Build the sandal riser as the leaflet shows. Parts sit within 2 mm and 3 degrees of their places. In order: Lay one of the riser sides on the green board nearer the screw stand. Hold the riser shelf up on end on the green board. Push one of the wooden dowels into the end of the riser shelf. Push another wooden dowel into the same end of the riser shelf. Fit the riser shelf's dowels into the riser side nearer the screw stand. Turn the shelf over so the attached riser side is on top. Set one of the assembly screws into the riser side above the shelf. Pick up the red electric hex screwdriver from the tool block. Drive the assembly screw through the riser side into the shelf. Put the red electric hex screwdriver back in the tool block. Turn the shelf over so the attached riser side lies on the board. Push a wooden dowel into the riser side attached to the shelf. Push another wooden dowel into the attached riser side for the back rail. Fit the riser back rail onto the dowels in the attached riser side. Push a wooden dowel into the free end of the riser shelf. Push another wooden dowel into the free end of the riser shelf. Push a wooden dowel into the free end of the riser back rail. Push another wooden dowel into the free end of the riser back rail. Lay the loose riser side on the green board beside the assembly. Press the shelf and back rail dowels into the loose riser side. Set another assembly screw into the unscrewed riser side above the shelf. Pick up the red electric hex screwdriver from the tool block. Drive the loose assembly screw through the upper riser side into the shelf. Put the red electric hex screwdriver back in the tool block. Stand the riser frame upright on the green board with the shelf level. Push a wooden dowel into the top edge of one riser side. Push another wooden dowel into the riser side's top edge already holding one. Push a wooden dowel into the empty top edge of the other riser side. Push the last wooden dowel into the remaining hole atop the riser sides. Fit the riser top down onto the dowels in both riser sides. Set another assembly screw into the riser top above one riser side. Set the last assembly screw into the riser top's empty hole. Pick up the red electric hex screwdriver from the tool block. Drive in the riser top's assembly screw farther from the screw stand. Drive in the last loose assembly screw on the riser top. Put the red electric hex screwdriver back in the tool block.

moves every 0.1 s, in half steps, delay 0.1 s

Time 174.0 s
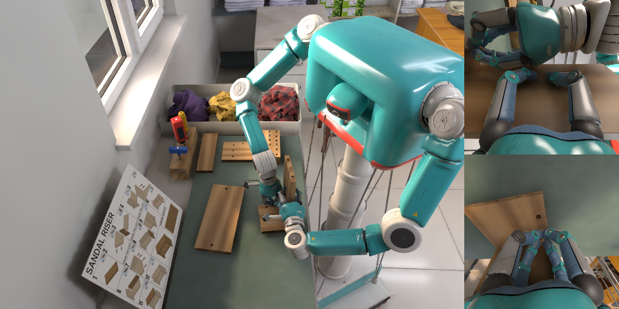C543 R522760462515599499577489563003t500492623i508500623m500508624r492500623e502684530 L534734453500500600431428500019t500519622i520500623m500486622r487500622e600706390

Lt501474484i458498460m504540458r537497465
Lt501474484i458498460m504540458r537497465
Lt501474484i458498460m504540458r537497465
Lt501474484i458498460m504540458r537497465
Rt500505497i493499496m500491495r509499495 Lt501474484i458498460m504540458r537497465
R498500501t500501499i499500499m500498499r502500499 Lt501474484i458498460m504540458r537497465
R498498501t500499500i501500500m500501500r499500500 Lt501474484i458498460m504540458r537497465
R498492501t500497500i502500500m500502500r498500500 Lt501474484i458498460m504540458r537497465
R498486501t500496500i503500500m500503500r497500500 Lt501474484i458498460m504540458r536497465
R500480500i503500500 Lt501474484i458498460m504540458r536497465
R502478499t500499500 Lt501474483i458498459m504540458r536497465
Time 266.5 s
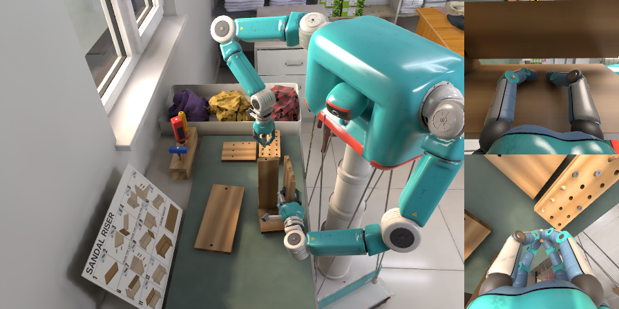C543 R516735518502600506599499483003t500493623i508500623m500509623r491500623e486636564 L534734453500500600431428500019t500518622i519500622m500486622r487500622e600705390

R463408414508542501500 Lt502476485i458496457m507539464r534494470
R478404412507542502500 Lt502476485i458496457m507539464r534494470
R492402414504542502500 Lt502476485i458496457m507539464r534494470
R502402413503540503500 Lt502476485i458496457m507539464r534494470
R513406412501540504500e505448434 Lt502476485i458496457m507539464r534494470
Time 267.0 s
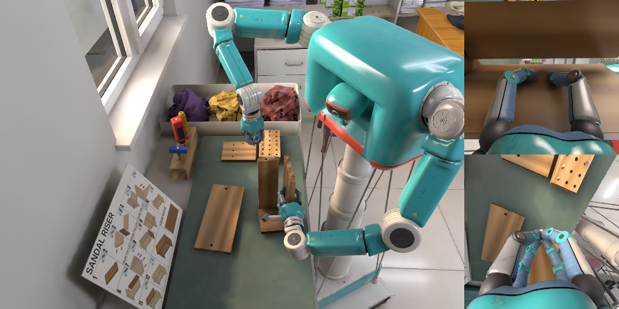C543 R507711495505599511585502447003t500493623i508500623m500509623r491500623e484621548 L534734453500500600431428500019t500518622i519500622m500486622r487500622e600705390

R522412407498542507500e508452431 Lt502476485i458496457m507539464r534494470
R530426403494544508500e513460427 Lt502476485i458496457m507539464r534494470
R535448404488542507500e514470429 Lt502476485i458496457m507539464r534494470
R531480421488536507500 Lt502476485i458496457m507539464r534494470
R524508441489528506500 Lt502476485i458496457m507539464r534494470
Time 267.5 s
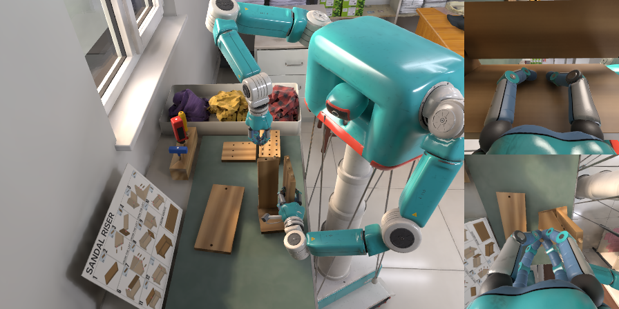C543 R513690470502600506558503418003t500493623i508500623m500509623r491500623e486609529 L534734453500500600431428500019t500518622i519500622m500486622r487500622e600706390

R513522469493516504500 Lt502476485i458496457m507539464r534494470
R505520491496506501500 Lt502476485i458496457m507539464r534494470
R503510500 Lt502476485i458496457m507539464r534494470
Lt502476485i458496457m507539464r534494470
Lt502476485i458496457m507539464r534494470
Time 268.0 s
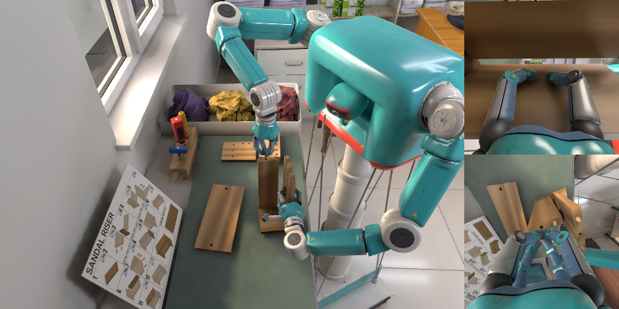C543 R516694461500600500546500411003t500493623i508500623m500509623r491500623e487612521 L534734453500500600431428500019t500518622i519500622m500486622r487500622e600705390

R501498502 Lt502476485i458496457m507539464r534494470
Lt502476485i458496457m507539464r534494470
R501500502 Lt502476485i458496457m507539464r534494470
R501502502 Lt502476485i458496457m507539464r534494470
R501506502 Lt502476485i458496457m507539464r534494470
R501510502 Lt502476485i458496457m507539464r534494470
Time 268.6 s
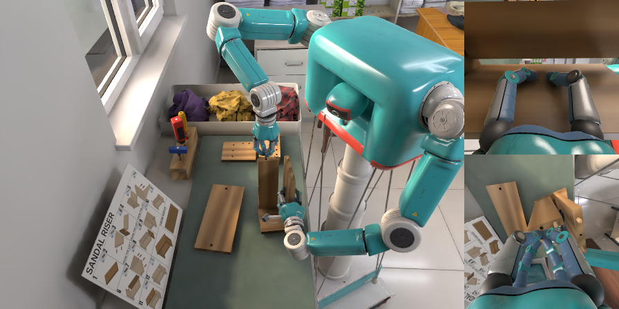C543 R516695461500600500546500411003t500493623i508500623m500509623r491500623e487612521 L534734453500500600431428500019t500518622i519500622m500486622r487500622e600705390

R501512502t500508496r513501492 Lt502476485i458496457m507539464r534494470
R501512502 Lt502476485i458496457m507539464r534494470
R501508502 Lt502476485i458496457m507539464r534494470
R501504502 Lt502476485i458496457m507539464r534494470
R501504502 Lt502476485i458496457m507539464r534494470
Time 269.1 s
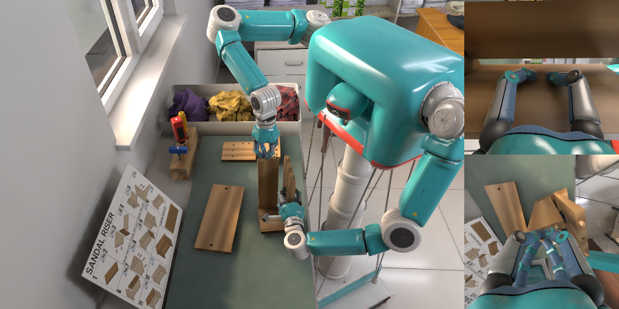C543 R516697462500600500546500411003t500492623i508500623m500508623r492500622e487614521 L534734453500500600431428500019t500518622i519500622m500486622r487500622e600705390

Lt502476485i458496457m507539464r534494470
Lt502476485i458496457m507539464r534494470
Lt502476485i458496457m507539464r534494470
Rt500506497i490500495m500489494r509500495 Lt502476485i458496457m507539464r534494470
R501502502t500502499i497500498m500496498r503500498 Lt502476485i458496457m507539464r534494470
R501500502t500499500i501500500m500501500r499500500 Lt502476485i458496457m507539464r534494470
R501494502t500498500i502500500m500502500r498500500 Lt502476485i458496457m507539464r534494470
R501488502t500497500i503500500m500503500r497500500 Lt502476485i458496457m507539464r534494470
R502482499t500497500i503500500m500503500r497500500 Lt502476485i458496457m507539464r534494470
R503478500r498500500 Lt502476485i458496457m507539464r534494470
R501480502t500498500 Lt502476485i458496457m507539464r534494470
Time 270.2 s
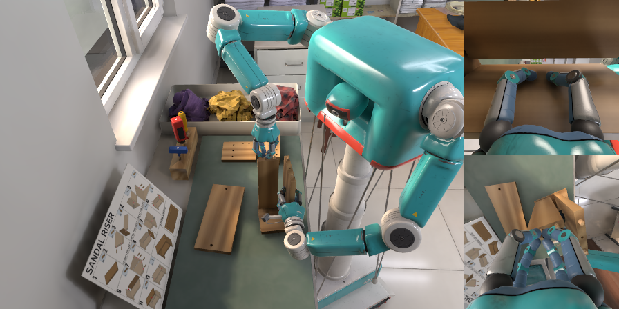C543 R516696461500600500546500411009t500489623i511500623m500512623r489500622e487613521 L534734453500500600431428500019t500518622i519500622m500486622r487500622e600705390

R501484502i501500500 Lt502476485i458496457m507539464r534494470
Ri501500500 Lt502476485i458496457m507539464r534494470
Lt502476485i458496457m507539464r534494470
Rr499500501 Lt502476485i458496457m507539464r534494470
Lt502476485i458496457m507539464r534494470
Rt500505500i496500500m500495500r503500501 Lt502476485i458496457m507539464r534494470
Ri495500500m500494500r505500500 Lt502476485i458496457m507539464r534494470
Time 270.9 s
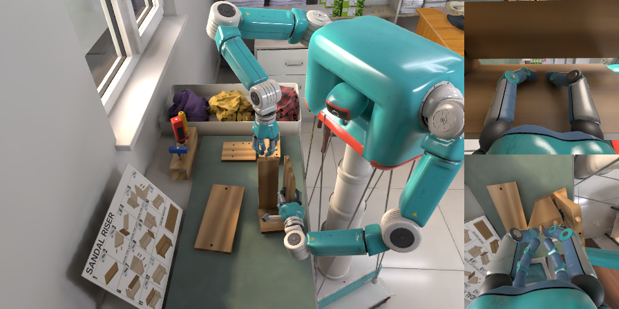C543 R515693462500600500546500411013t500487623i513500623m500513624r487500623e487612522 L534734453500500600431428500019t500518622i519500622m500486622r487500622e600705390

Rt500506500i495500500r506500500 Lt502476485i458496457m507539464r534494470
Rt500506499i494500499m500493499r506500499 Lt502476485i458496457m507539464r534494470
Rt500506500i494500500m500494500r506500500 Lt502476485i458496457m507539464r534494470
R501500502i494500499m500495499r506500499 Lt502476485i458496457m507539464r534494470
R501504502t500505497i493500496m500492496r508500496 Lt502476485i458496457m507539464r534494470
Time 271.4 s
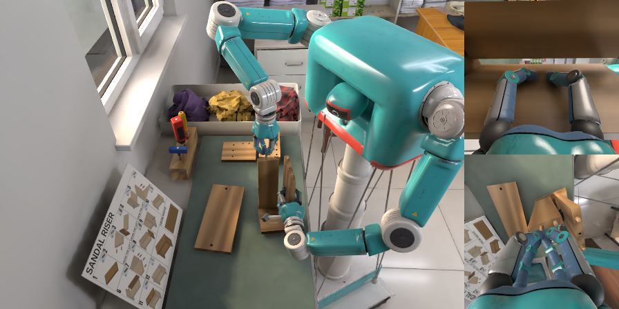C543 R516693462500600500546500411001t500493624i509500624m500507625r491500624e487612522 L534734453500500600431428500019t500518622i519500622m500486622r487500622e600705390

R501514502t500507497i491500496m500491496r509500496 Lt502476485i458496457m507539464r534494470
R503524503i492500496 Lt502476485i458496457m507539464r534494470
R504536505t500509495i488500494m500487493r513500493e498518491 Lt502476485i458496457m507539464r534494470
R504550507m500487493 Lt502476485i458496457m507539464r534494470
R503552510t500511494i488500493m500485492r514500492 Lt502476485i458496457m507539464r534494470
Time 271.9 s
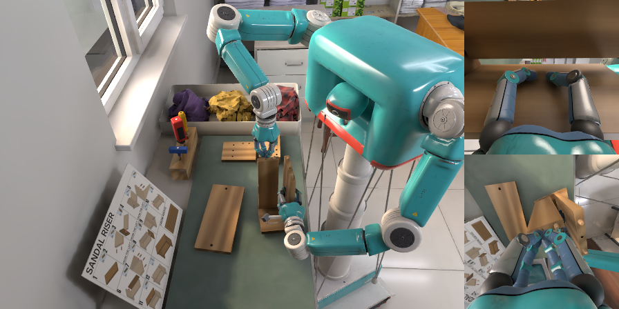C543 R516697462500600500546500411000t500494625i506500624m500507625r493500625e487614521 L534734453500500600431428500019t500518622i519500622m500486622r487500622e600705390

R503548510i487500493r514500492 Lt502476485i458496457m507539464r534494470
R500496500500500500500 L500496500t502476485i458496457m507539464r534494470
R499498498 Lt502476485i458496457m507539464r534494470
R499506498m500484491 Lt502476485i458496457m507539464r534494470
Rt500508496i491500496m500488494r510500495 Lt502476485i458496457m507539464r534494470
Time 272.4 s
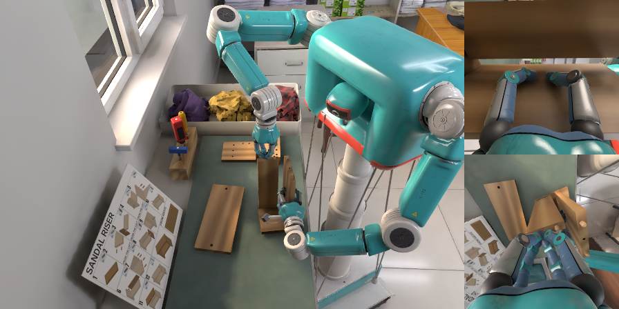C543 R515698461499600498546499411000t500495624i504500623m500505624r495500623e487614521 L534734453500500600431428500019t500518622i519500622m500486622r487500622e600705390

Lt502476485i458496457m507539464r534494470
Rt500509495 Lt502476485i458496457m507539464r534494470
R500506503t500505496i496500497m500492494r507500496 Lt502476485i458496457m507539464r534494470
R500502503t500497498i505500500m500501497r498500498 Lt502476485i458495457m507539464r534494470
R501494502t500492498i511500500m500507497r492500499 Lt502476485i458495457m507539464r534494470
R503486503m500508498r491500499 Lt502476485i458495457m507539464r534494470
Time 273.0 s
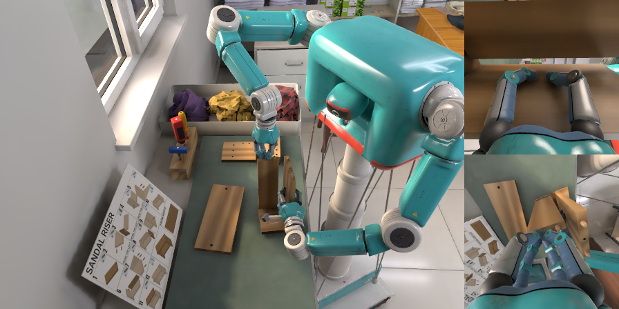C543 R515698461499600499546499411003t500492625i505500622m500508625r493500624e487614521 L534734453500500600431428500019t500518622i519500622m500486622r487500622e600705390

R501482502i508500501 Lt502477485i458495457m507539464r534494470
R501484502t500497500 Lt502476485i458495457m507539464r534494470
Lt502476485i458495457m507539464r534494470
Lt502476485i458495457m507539464r534494470
Lt502477485i458495457m507539464r534494470
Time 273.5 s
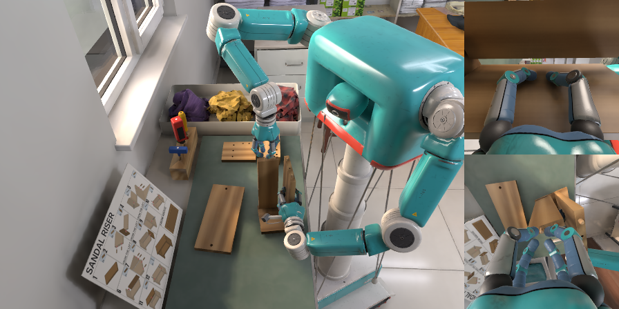C543 R515696462499600499546499411018t500484623i515500623m500516623r484500623e487613522 L534734453500500600431428500019t500518622i519500622m500486622r487500622e600705390

Lt502477485i458495457m507539464r534494470
Ri501500500 Lt502477485i458495457m507539464r534494470
Rt500492503i512500504m500508503r489500504 Lt502476485i458495457m507539464r534494470
Rt500474506i539500505m500526506r465500505 Lt502477485i458495457m507539464r534494470
Rt500458503i566500494m500545503r435500495 Lt502477485i458495457m507539464r534494470
Rt500453497i566500485m500549497r434500485 Lt502477485i458495457m507539464r534494470
Rt500466494i545500483r453500484 Lt502477485i458495457m507539464r534494470
Lt502477485i458495457m507539464r534494470
